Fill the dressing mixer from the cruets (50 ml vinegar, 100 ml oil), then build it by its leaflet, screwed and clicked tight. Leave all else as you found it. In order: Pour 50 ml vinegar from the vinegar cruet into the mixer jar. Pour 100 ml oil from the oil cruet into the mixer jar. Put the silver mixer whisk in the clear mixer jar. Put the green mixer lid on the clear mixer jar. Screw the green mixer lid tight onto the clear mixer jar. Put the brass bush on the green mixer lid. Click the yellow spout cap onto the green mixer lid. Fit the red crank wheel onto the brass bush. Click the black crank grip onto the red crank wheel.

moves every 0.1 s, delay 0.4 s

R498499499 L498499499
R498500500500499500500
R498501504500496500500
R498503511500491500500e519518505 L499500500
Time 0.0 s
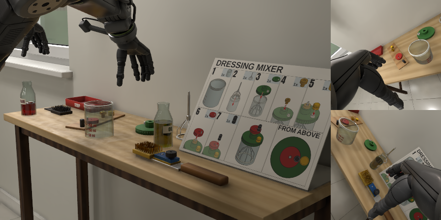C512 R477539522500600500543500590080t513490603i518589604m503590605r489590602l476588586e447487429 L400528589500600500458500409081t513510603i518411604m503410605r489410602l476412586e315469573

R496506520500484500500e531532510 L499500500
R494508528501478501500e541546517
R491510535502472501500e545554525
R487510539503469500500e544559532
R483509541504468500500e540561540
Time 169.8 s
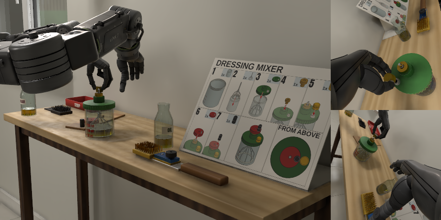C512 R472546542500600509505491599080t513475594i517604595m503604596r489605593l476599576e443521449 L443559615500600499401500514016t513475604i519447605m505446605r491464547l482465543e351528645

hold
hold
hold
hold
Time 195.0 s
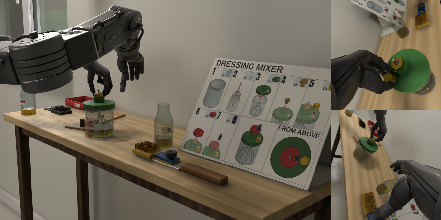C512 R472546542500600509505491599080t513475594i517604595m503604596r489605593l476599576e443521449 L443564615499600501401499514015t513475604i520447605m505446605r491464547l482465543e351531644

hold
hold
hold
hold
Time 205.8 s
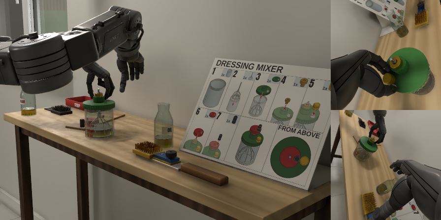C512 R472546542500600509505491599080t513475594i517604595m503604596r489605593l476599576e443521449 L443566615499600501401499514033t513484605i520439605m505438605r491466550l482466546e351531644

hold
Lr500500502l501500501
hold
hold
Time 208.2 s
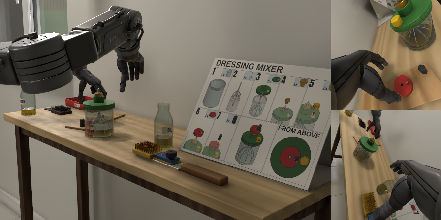C512 R472546542500600509505491599080t513475594i517604595m503604596r489605593l476599576e443521449 L431580645500600500405500530066t512500605i520422605m505422605r491466555l482467550e336541650

hold
hold
hold
hold
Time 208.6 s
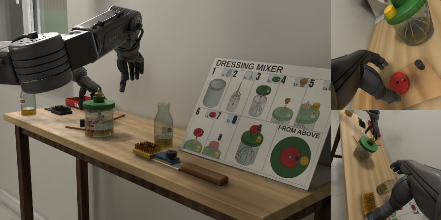C512 R472546542500600509505491599080t513475594i517604595m503604596r489605593l476599576e443521449 L431583645500600501405500531066t512500605i520422605m505422605r491466555l482467550e335541649

hold
hold
hold
hold
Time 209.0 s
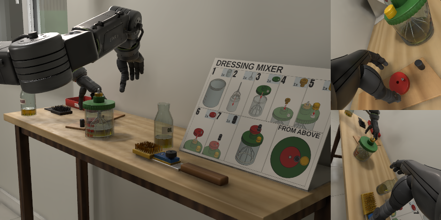C512 R472546542500600509505491599080t513475594i517604595m503604596r489605593l476599576e443521449 L431583645500600501405500531066t512500605i520422605m505422605r491466555l482467550e335541649

hold
hold
hold
hold
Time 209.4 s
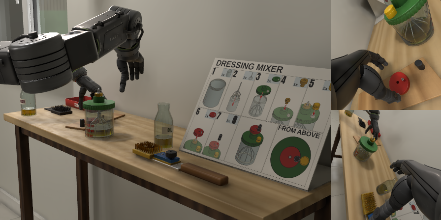C512 R472546542500600509505491599080t513475594i517604595m503604596r489605593l476599576e443521449 L431583645500600501405500531066t512500605i520422605m505422605r491466555l482467550e335541649

hold
hold
hold
hold
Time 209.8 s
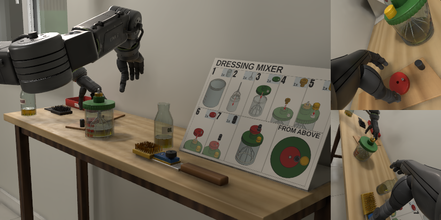C512 R472546542500600509505491599080t513475594i517604595m503604596r489605593l476599576e443521449 L431583645500600501405500531066t512500605i520422605m505422605r491466555l482467550e335541649

hold
hold
hold
hold
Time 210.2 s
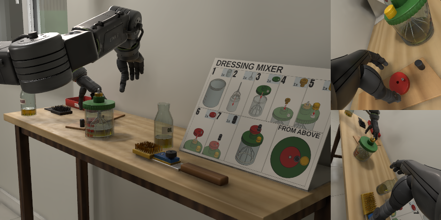C512 R472546542500600509505491599080t513475594i517604595m503604596r489605593l476599576e443521449 L431583645500600501405500531066t512500605i520422605m505422605r491466555l482467550e335541649

hold
L499508500499500500500
L499515500
L499521500
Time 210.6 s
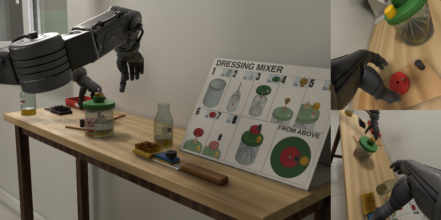C512 R472546542500600509505491599080t513475594i517604595m503604596r489605593l476599576e443521449 L431583645500600501405500531066t512500605i520422605m505422605r491466555l482467550e335541649

L498521500
L498519500
L498514500
L499508500
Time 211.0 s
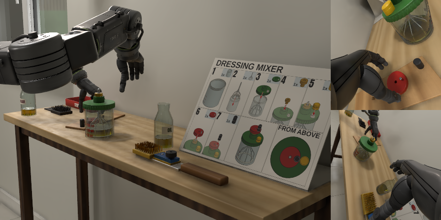C512 R472546542500600509505491599080t513475594i517604595m503604596r489605593l476599576e443521449 L431586645500600500405500531066t512500605i520422605m505422605r491466555l482467550e336542649

hold
hold
Lt500498500i500503500m500503500
Lt500496500i500505500m500505500
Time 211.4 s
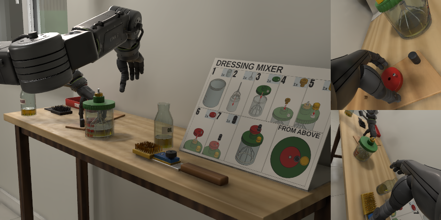C512 R472546542500600509505491599080t513475594i517604595m503604596r489605593l476599576e443521449 L431593645500600500405500531066t512500605i520422605m505422605r491466555l482467550e336546648

Li500505500
Lt500496500i500505500m500505500
Lt500496500i500505500m500505500
Lt500496500i500505500m500505500
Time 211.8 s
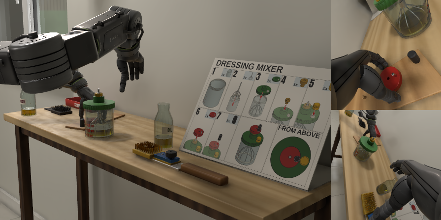C512 R472546542500600509505491599080t513475594i517604595m503604596r489605593l476599576e443521449 L431593645500600500405500531063t512499605i520423605m505423605r491466555l482467550e336546648

Lt500496500i500505500m500505500
Lt500496500i500505500m501505500
Lt500499500i500501500m501500500
Lt501487499i499505500m500505499r500500499l501500499
